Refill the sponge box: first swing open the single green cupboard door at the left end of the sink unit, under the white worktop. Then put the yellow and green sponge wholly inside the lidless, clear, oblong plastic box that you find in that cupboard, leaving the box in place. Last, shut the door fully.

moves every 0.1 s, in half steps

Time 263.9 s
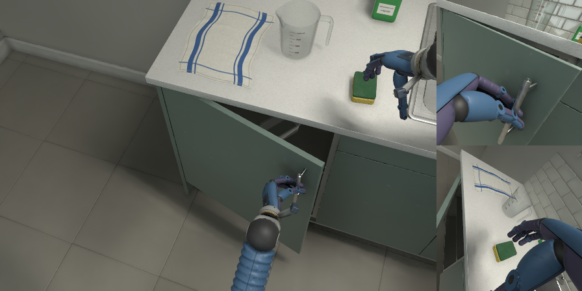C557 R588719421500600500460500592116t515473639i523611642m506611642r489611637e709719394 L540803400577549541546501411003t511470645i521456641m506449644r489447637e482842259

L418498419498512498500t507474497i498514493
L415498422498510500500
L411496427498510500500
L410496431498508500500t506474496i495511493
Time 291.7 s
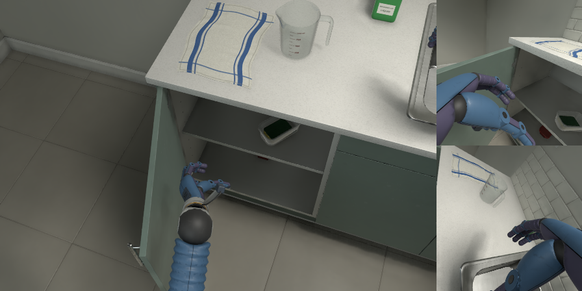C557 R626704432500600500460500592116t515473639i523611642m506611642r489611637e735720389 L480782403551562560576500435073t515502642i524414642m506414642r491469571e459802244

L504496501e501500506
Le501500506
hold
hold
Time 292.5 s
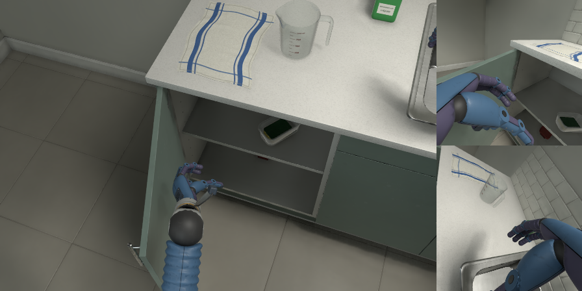C557 R626704432500600500460500592116t515473639i523611642m506611642r489611637e736720389 L474778401553561559574500433060t515496644i524421642m506421642r491469571e458799242

L432452464502508498500t500496500i500505500m500505500
L424448461502510498500t500501500i500501500m500501500e492476481
L419444460502510498500t500494501i500504499m500505499r500500499
L415442457502510500500t500498500i500502500m500501500r500501500
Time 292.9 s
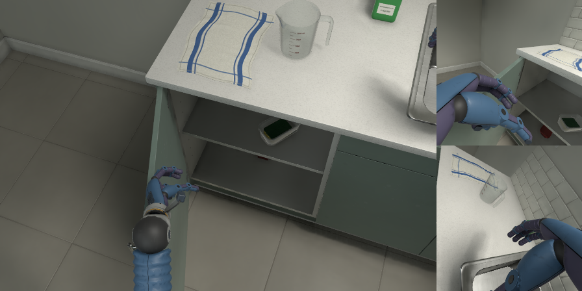C557 R626704432500600500460500592116t515473639i523611642m506611642r489611637e736719389 L459768393558560556570500428050t515491644i524426642m506426642r491469570e456794237

L417442456502510500500t500497501i500502500m500502500r500500499
L417442458502512498500t499501499r500500501
L415442459502512498500
L415446457502512500500
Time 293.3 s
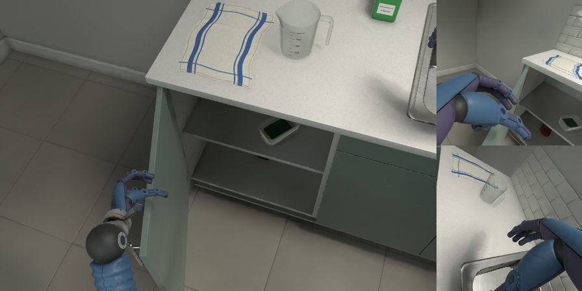C557 R626704432500600500460500592116t515473639i523611642m506611642r489611637e736720389 L440757384563558551563500423045t515489644i524428642m506428642r491469571e455790237

L416460450502514500500t500501500
L417478446500518500500e499482516
L422510443500522500500
L430538440500524500500
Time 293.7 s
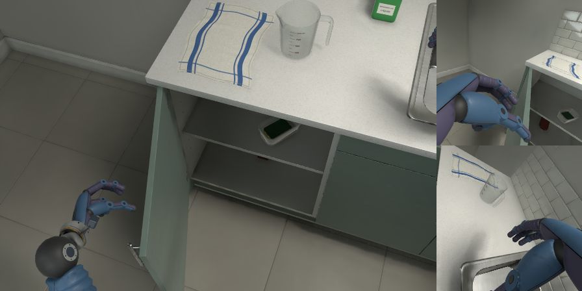C557 R626704432500600500460500592116t515473639i523611642m506611642r489611637e736720389 L423754372569558543553500415046t515489644i524428642m506428642r491469571e455787239

L438558440500526500500
L444564441500526500500
L452574448500524500500
L459582455500522500500
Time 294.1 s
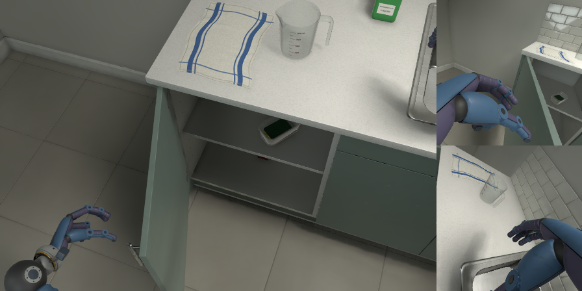C557 R626704432500600500460500592116t515473639i523611642m506611642r489611637e736720389 L411768360576557530537501407046t515490644i524428642m506428642r491469571e455789240

L469588465498518500500
L477588474498514500500e505518515
L482580479498512502500e505514515
L487566482500510502500
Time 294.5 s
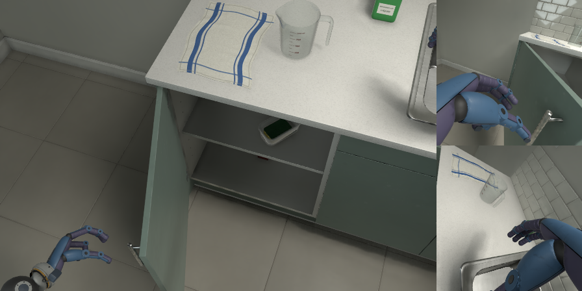C557 R626704432500600500460500592116t515473639i523611642m506611642r489611637e736720389 L405787353579557521526500403046t515490644i524428642m506428642r491469571e456793242

L492550487500508500500
L494538489500506500500
L497518494
hold
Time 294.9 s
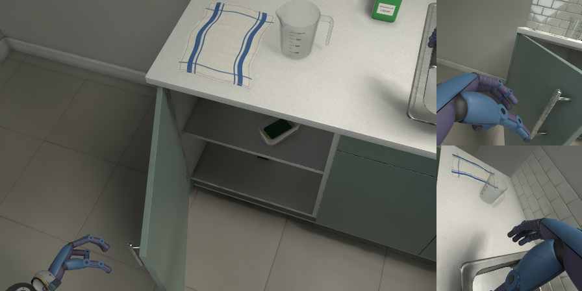C557 R626704432500600500460500592116t515473639i523611642m506611642r489611637e736720389 L403796351580557518521500402046t515490644i524428642m506428642r491469571e457795243

hold
hold
hold
L523502502t500496500i500503500m500503500
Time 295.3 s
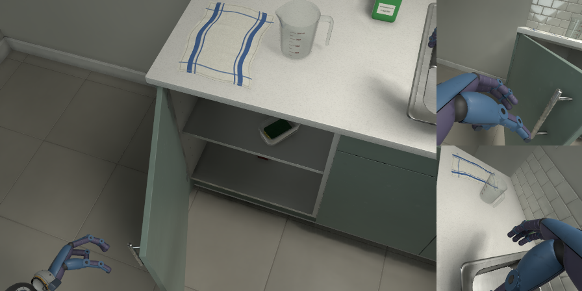C557 R626704432500600500460500592116t515473639i523611642m506611642r489611637e736720389 L403796351580557518521500402046t515490644i524428642m506428642r491469571e457795243

L544508506t500495500i500505500m500505500
L559514510t500495500i500505500
L563512513t500495500i500505500m500505500
L563514513t500495500i500505500m500505500e504524469
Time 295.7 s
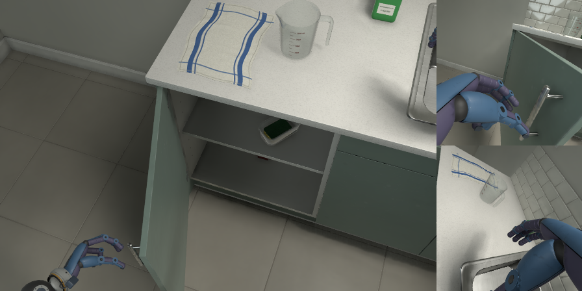C557 R626704432500600500460500592116t515473639i523611642m506611642r489611637e736720389 L413799353580558518521500402034t515483644i524434642m506433642r491469571e457802236

L557512512t500495500i500505500m500505500
L546508508t500495500i500505500m500505500
L534506506t500495500i500505500m500505500
L519502503t500495500i500505500m500505500
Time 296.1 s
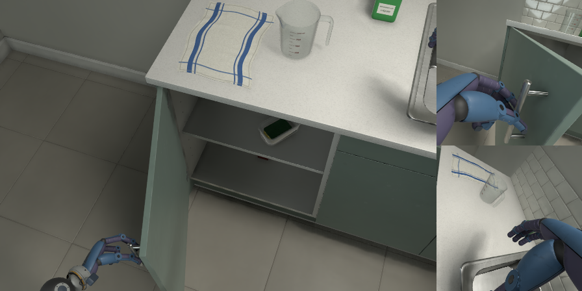C557 R626704432500600500460500592116t515473639i523611642m506611642r489611637e736720389 L423802355580557518521500402021t515477644i524441642m506440642r491469571e458805230

L508496501t500501500i500505500m500505500
Lt501500500i500505500m500505500
L504496499i500505500m500505500
L516496499i500505500m500505500
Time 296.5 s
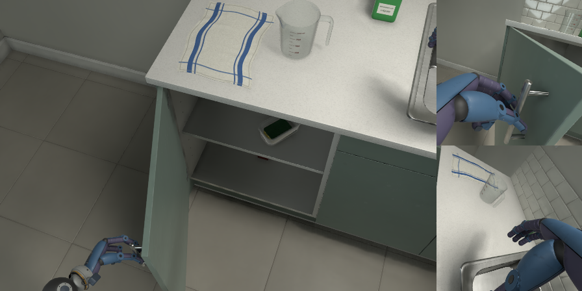C557 R626704432500600500460500592116t515473639i523611642m506611642r489611637e736720389 L424803355580557518522500402015t515477644i524447642m506446642r491469571e458805229

L530494497i500505500m501500500
L548494495i500505500
L562496495t500499500i500501500m500502499
L579496498t500487500i498504497m499508497r500500498
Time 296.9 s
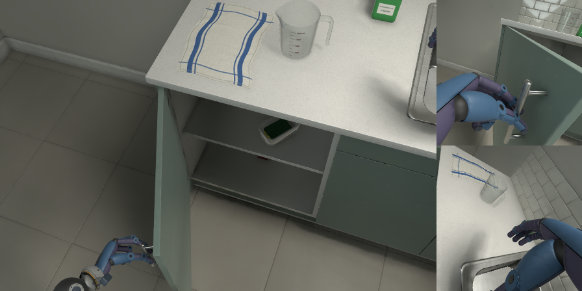C557 R626704432500600500460500592116t515473639i523611642m506611642r489611637e736720389 L433803355580557518522500402013t515477644i524452643m507446642r491469571e458806223

L591496499t501475499i497509495m499513494r500500496e501504461
L602496504t502467497i496513494m499516492
L607496507i497512494r500500496
L610496512500498500500t504470496i497512494m499518491r500499496
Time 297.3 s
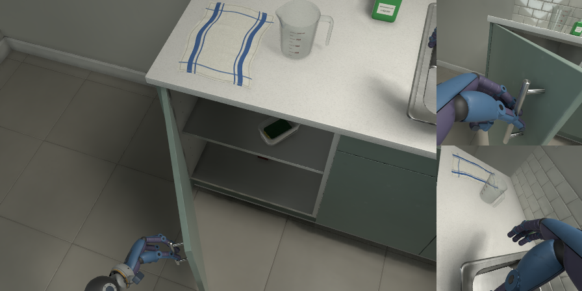C557 R626704432500600500460500592116t515473639i523611642m506611642r489611637e736720389 L453802356580558518522501402006t513471645i522453641m506447642r491469567e459806214

L609496517
L608496521498498498500r500499497e501502496
L606496525498496498500r500499497
L607496529500494500500
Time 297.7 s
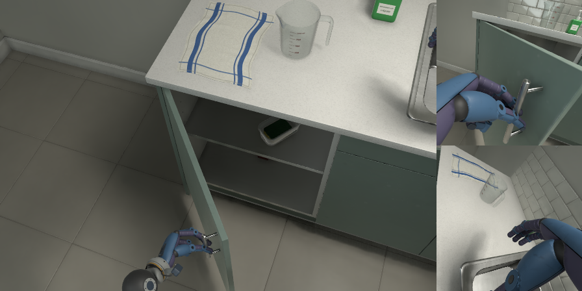C557 R626704432500600500460500592116t515473639i523611642m506611642r489611637e736720389 L475802361579558520524500403006t514471645i523454641m506447642r491467562e459806210

L605498531500494500500r500499497
L604498536500494498500
L601496540498492498500r500499498
L602496544498492498500r500498498
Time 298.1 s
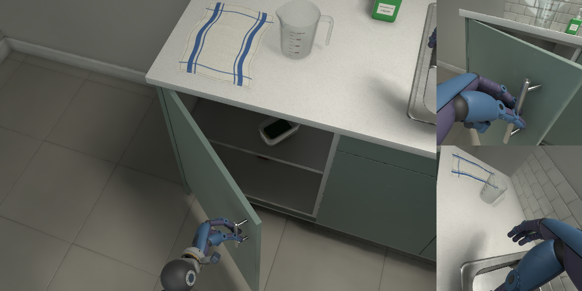C557 R626704432500600500460500592116t515473639i523611642m506611642r489611637e736720389 L496803369578558525530501404006t514471645i523453641m506447642r491466559e460809215

L598496549500492500500e505520558
L597498553500490498500
L594498556498488498500
L592498560498488498500t504472496i498511495
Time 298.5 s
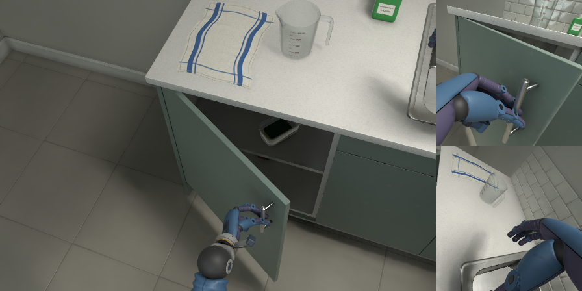C557 R626704432500600500460500592116t515473639i523611642m506611642r489611637e736720389 L516803380576557530537501407005t514470645i523454641m506446643r491464558e461813227

L589498565498488500500
L586498570500486500500
L584498572500484500500
L581496575498484500500i497509496
